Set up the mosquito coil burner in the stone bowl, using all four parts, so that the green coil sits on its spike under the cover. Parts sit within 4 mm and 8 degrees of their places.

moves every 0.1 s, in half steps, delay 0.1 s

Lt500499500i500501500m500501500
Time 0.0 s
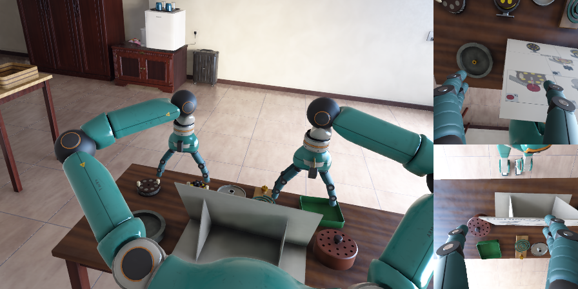C529 R560627417499600501402499520126t500425646i512574647m488574647e625591388 L479641457500600501598500480126t500575645i512426647m488426647e416602421

L492498501t500491500i500509500m500509500
L481494506t500488500i500512500m500512500
L457494512t500489500i500511500m500511500
L430494520t500491500i500511500m500511500
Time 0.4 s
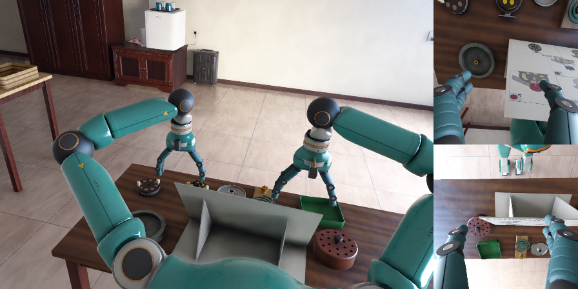C529 R560627417499600501402499520126t500425646i512574647m488574647e626591388 L476640458500600501598500480112t500566646i512436647m488436647e415602420

L410496525t500493500i500511500m500511500
L398498524t500494500i500511500m500511500
L394500523t500494500i500511500m500511500
L392500523t500494500i500511500m500511500
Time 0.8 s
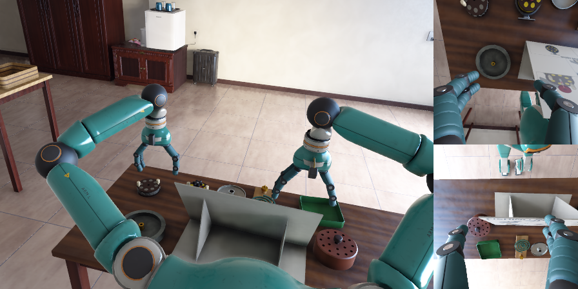C529 R560627417499600501402499520126t500425646i512574647m488574647e626591388 L456639463500600501598500480092t500557646i512448647m488448647e406608415

L398500520t500493500i500511500m500511500e470516469
L404500516t500492500i500511500m500511500
L425500510t500491500i500512500m500512500
L451500506t500491500i500510500m500510500
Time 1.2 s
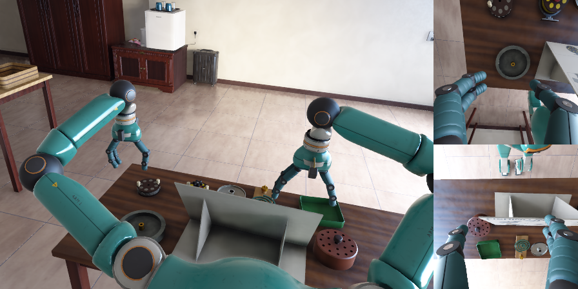C529 R560626417499600501402499520126t500425646i512574647m488574647e626591388 L434639467500600501598500480071t500549646i512461647m488461647e400612409

L474500504t500491500i500505500m500505500
Lt500491500i500503500m500503500
Lt500497500
Lt500494499i500507499m500507499
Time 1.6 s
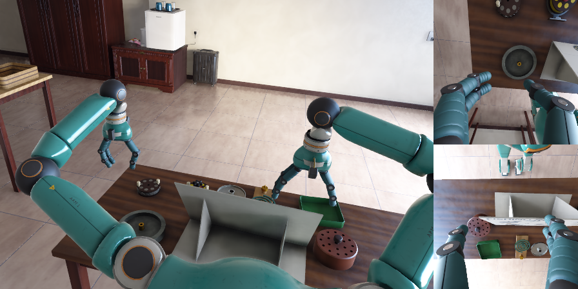C529 R560627417499600501402499520126t500425646i512574647m488574647e626591388 L429639468500600501598500480054t500538646i512468647m488468647e398614407

Li500501500m500501500
Lt500495500
Lt500494499i500502499m500502499
Lt500498500i500499500m500499500 B499502499
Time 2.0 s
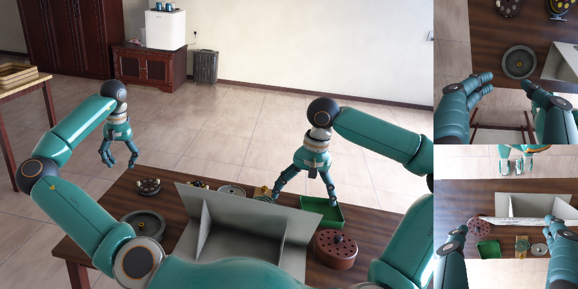C529 R560627417499600501402499520126t500425646i512574647m488574647e626591388 L429639468500600501598500480046t500534645i512470647m488470647e398614407

B499503498
B498505497
B498506497
B497508496
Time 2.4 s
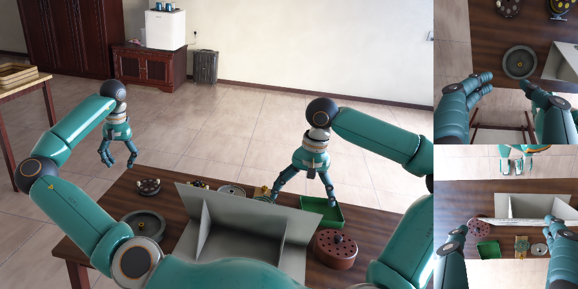C529 R559627417499600501402499521126t500425646i512574647m488574647e624591387 L428639468500600501598500479045t500532645i512470647m488470647e397614407

B497510495
B496511494
B496512493
B495514492
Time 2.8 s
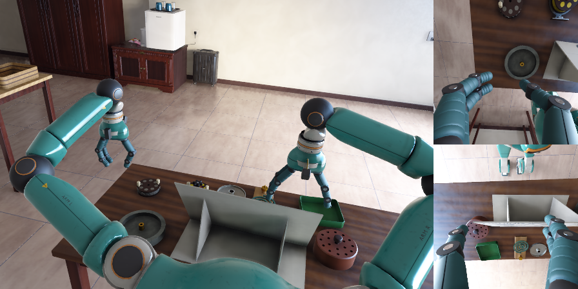C529 R556627416499600501403499523126t500425646i512574647m488574647e621591385 L425639469500600501597500478045t500532645i512470647m488470647e394614409

B494515491
B494517491
B494518490
B493520489
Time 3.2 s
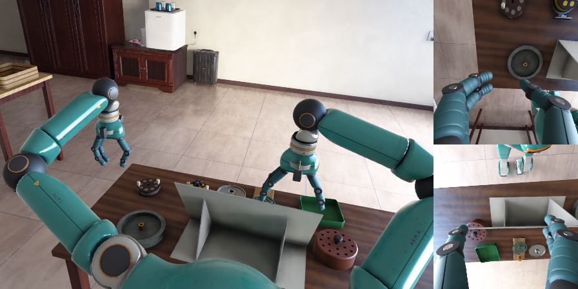C529 R551626413499600501403499525126t500425646i512574647m488574647e615591381 L422639470500600501597500475045t500532645i512470647m488470647e389614411

B492521488
B492522487
B492524487
B492525487
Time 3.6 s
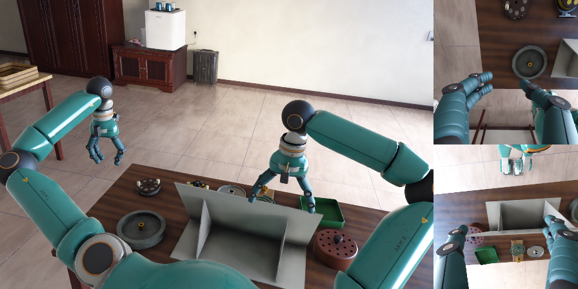C529 R543626411499600501404499529126t500425646i512574647m488574647e607591376 L417639472500600501596500471045t500532645i512470647m488470647e382614414

B491526486
B490527485
B490529484
B490530483
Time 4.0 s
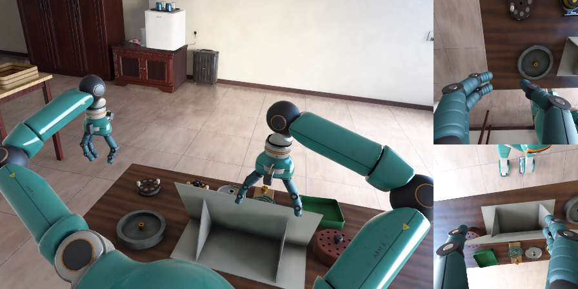C529 R534627408499600501406499533126t500425646i512574647m488574647e597591371 L411639475500600501594500467045t500532645i512470647m488470647e373614419

B489530483
B489531482
B489533482
B489534481
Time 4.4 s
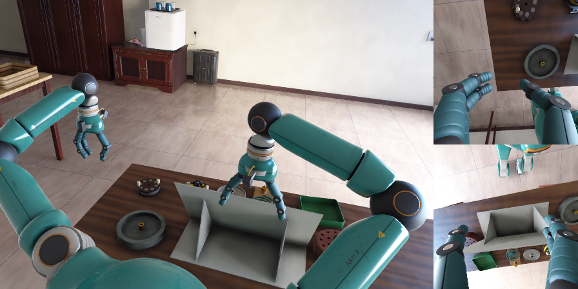C529 R524627405499600501408499538126t500425646i512574647m488574647e584591365 L404639479500600501593500462045t500532645i512470647m488470647e364614424

B488535481
B488535481
B488536480
B487536479
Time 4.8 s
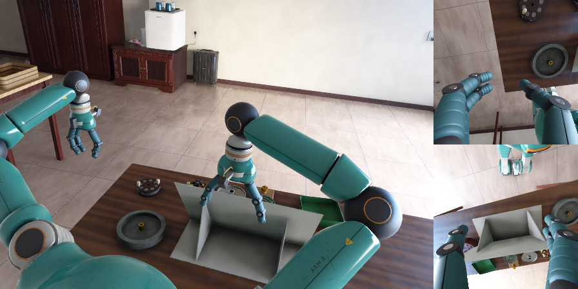C529 R511627403499600501410499544126t500425646i512574647m488574647e569591359 L396639484500600501590500457045t500532645i512470647m488470647e353614431

B487537479
B487538479
B487539479
B487539479
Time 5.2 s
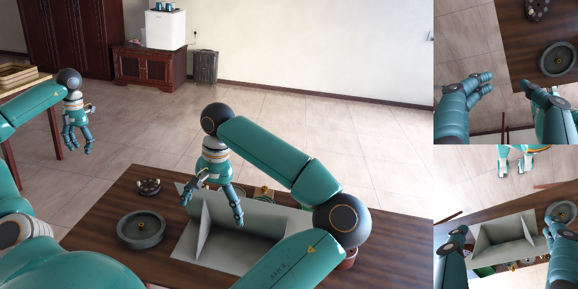C529 R498627401499600501413499550126t500425646i512574647m488574647e553591353 L389639489500600501587500451045t500532645i512470647m488470647e342614440

B486539478
B486539478
B486540478
B486541478
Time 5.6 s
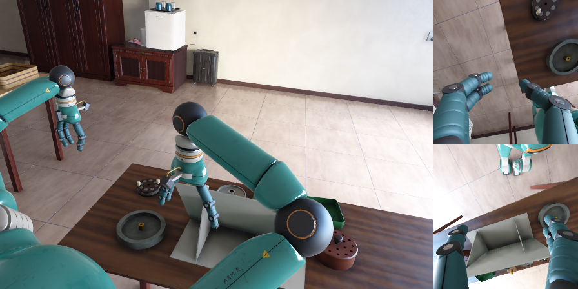C529 R484627400500600501417499555126t500425646i512574647m488574647e536591349 L381639495500600501584500445045t500532645i512470647m488470647e331614449

B486541477
B487541477
B487540478
B486540478
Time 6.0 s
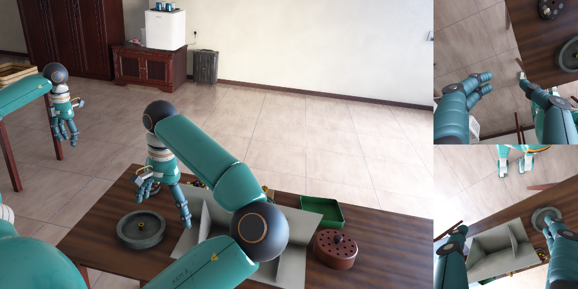C529 R470626400500600501421499561126t500425646i512574647m488574647e518591345 L373639502500600501580500439045t500532645i512470647m488470647e321614460

B486541477
B486540478
B486540478
B486540478
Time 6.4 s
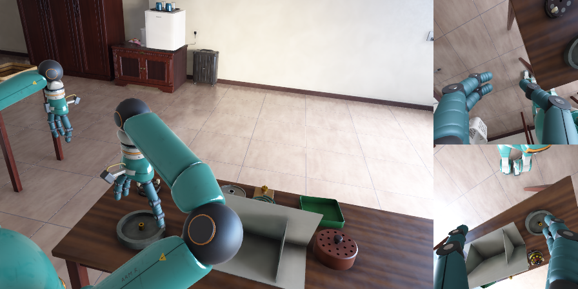C529 R455626401500600501425499566126t500425646i512574647m488574647e500591343 L366639510500600501575500434045t500532645i512470647m488470647e311614471

B487540478
B487539478
B487539478
B487538479
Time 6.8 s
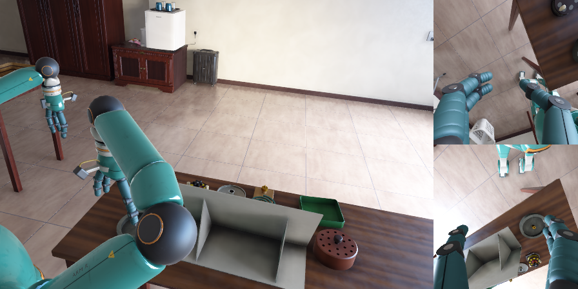C529 R442627403500600501430499571126t500425646i512574647m488574647e482591342 L360639518500600501570500429045t500532645i512470647m488470647e302614483

B487538479
B487537479
B487537480
B487536480
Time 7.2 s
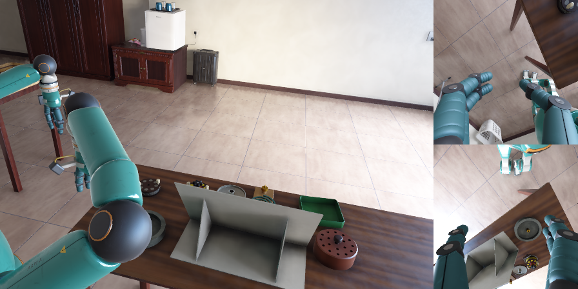C529 R428627406500600501435499576126t500425646i512574647m488574647e464591342 L355639525500600501566500425045t500532645i512470647m488470647e294614494

B488535481
B489534481
B489533482
B489533482
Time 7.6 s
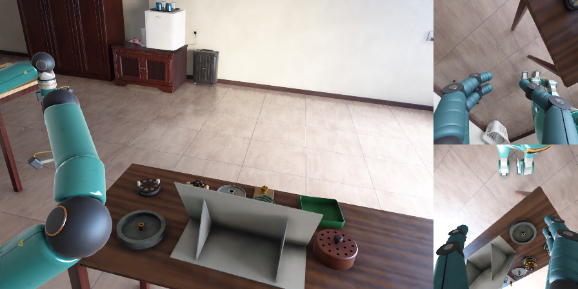C529 R417627409500600501439499580126t500425646i512574647m488574647e448591344 L350639533500600501561500421045t500532645i512470647m488470647e288614506

B489532482
B489530483
B489529484
B490528484
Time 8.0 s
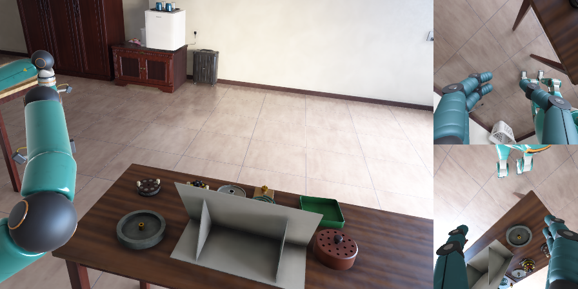C529 R406627413500600501444499583126t500425646i512574647m488574647e434591346 L346639540500600501557500418045t500532645i512470647m488470647e283614516

B491527485
B491526486
B491525486
B492524487
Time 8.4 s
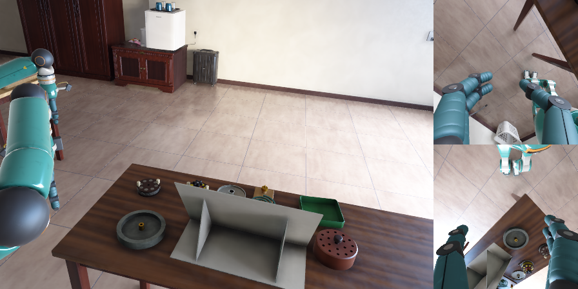C529 R397627416500600501448499585126t500425646i512574647m488574647e422591348 L343639546500600501553500415045t500532645i512470647m488470647e279614525

B492522488
B493521488
B493520489
B494518490
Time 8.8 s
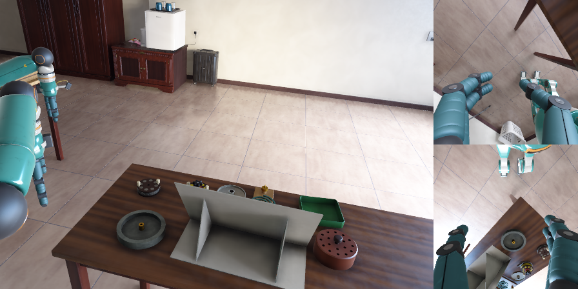C529 R390627419500600501451499587126t500425646i512574647m488574647e412591350 L341639551500600501550500413045t500532645i512470647m488470647e276614533

B494516491
B495515491
B495514492
B496512493
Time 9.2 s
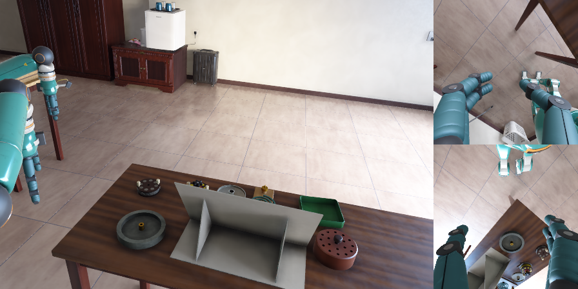C529 R385627422500600501453499588126t500425646i512574647m488574647e405591352 L340639555500600501547500412045t500532645i512470647m488470647e274614539

B496510495
B496509495
B497508496
B498506497
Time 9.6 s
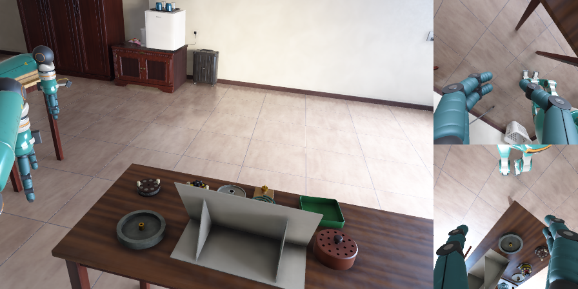C529 R382627423500600501455499589126t500425646i512574647m488574647e400591354 L339639557500600501546500411045t500532645i512470647m488470647e272614543

B499504497
B499503498
hold
B500501500
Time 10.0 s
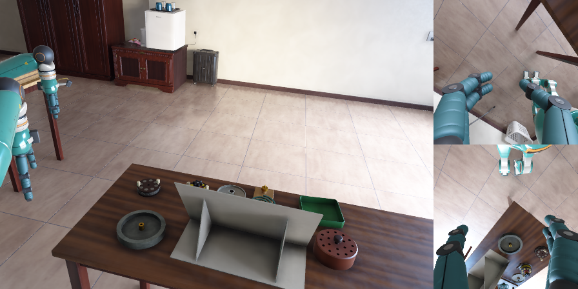C529 R380627424500600501455499590126t500425646i512574647m488574647e398591354 L338639558500600501545500411045t500532645i512470647m488470647e272614545

B502503500
B504505500
B506507499
B508509499
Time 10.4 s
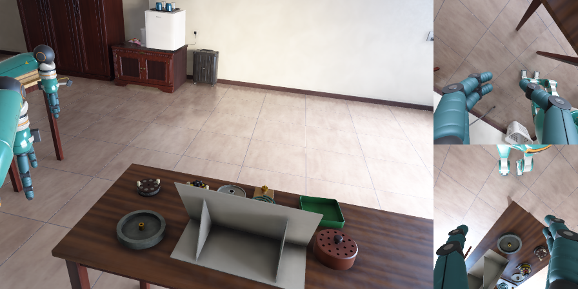C529 R381627426500600501455499590126t500425646i512574647m488574647e398591356 L339639560501600501545500411045t500532645i512470647m488470647e272614546

B509512500
B510514500
B512516499
B514518499
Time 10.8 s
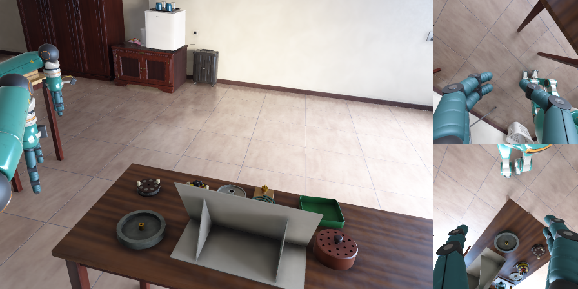C529 R382626432500600501456499590126t500425646i512574647m488574647e399591362 L340639567501600501545500411045t500532645i512470647m488470647e274614552

B516520499
B518522499
B519524499
B520526499
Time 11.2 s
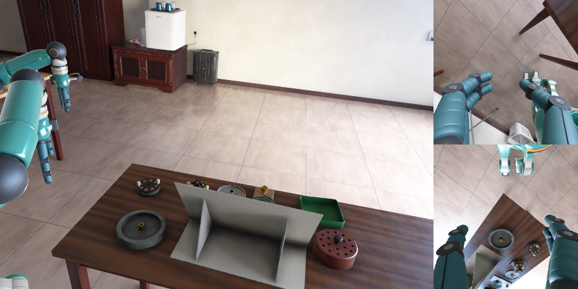C529 R385627443500600501456499590126t500425646i512574647m488574647e401591372 L343639578501600501545500410045t500532645i512470647m488470647e276614563

B521527498
B523529498
B524530498
B525532499
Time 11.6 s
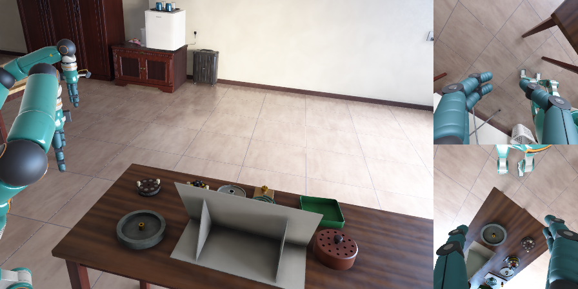C529 R388626458500600501456499590126t500425646i512574647m488574647e404591387 L347639593501600501544500410045t500532645i512470647m488470647e280614578

B526533499
B527534498
B528535498
B529537498
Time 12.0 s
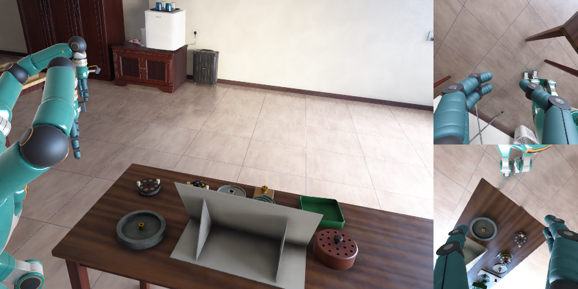C529 R392626476500600501457499590126t500425646i512574647m488574647e408591404 L352639611501600501544500410045t500532645i512470647m488470647e285614597

B530538498
B530538498
B530538498
B530539498
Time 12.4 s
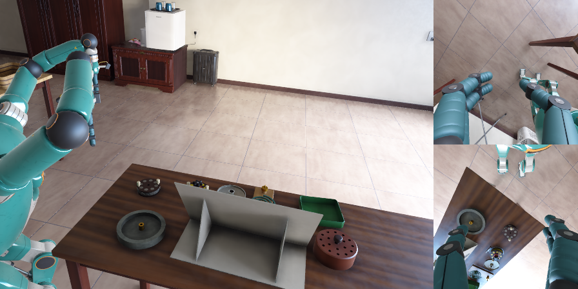C529 R397627497500600501457499590126t500425646i512574647m488574647e412591424 L358639632501600501543500410045t500532645i512470647m488470647e290614618

B531540498
B531539498
B531539498
B531539498
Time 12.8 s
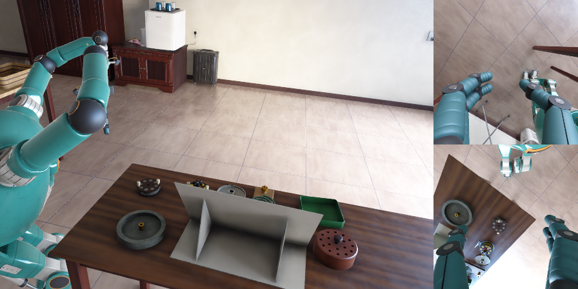C529 R402627518500600501458499591126t500425646i512574647m488574647e417591445 L364639654501600501543500409045t500532645i512470647m488470647e296614639

B531539498
B531539498
B530538498
B529538499
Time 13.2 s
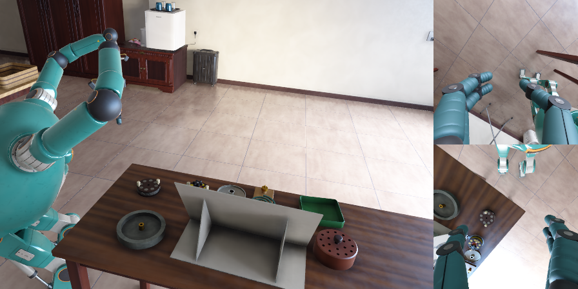C529 R407627539500600501459499591126t500425646i512574647m488574647e421591466 L370639675501600501542500409045t500532645i512470647m488470647e302614661

B529537499
B529536498
B528535498
B527534498
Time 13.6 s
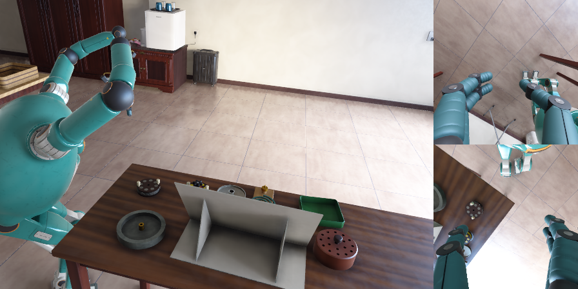C529 R412627559500600501459499591126t500425646i512574647m488574647e426591486 L375639695501600501541500409045t500532645i512470647m488470647e308614682

B526533498
B524531498
B523530499
B523529499
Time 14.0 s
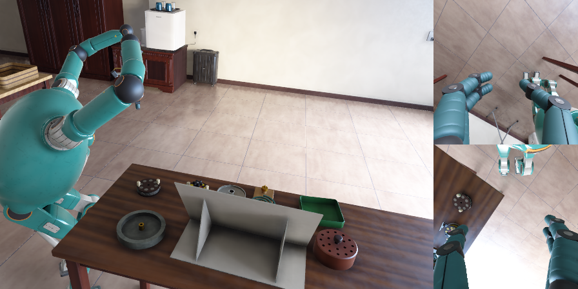C529 R417627576500600501459499591126t500425646i512574647m488574647e430591504 L381639712501600501541500409045t500532645i512470647m488470647e313614700

B522527499
B520525499
B518523499
B517522499
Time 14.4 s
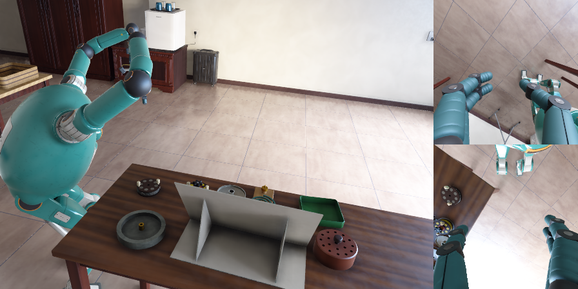C529 R421627591500600501460499592126t500425646i512574647m488574647e434591519 L385639727500600501541500409045t500532645i512470647m488470647e317614715

B516520499
B514518499
B512516499
B510513499
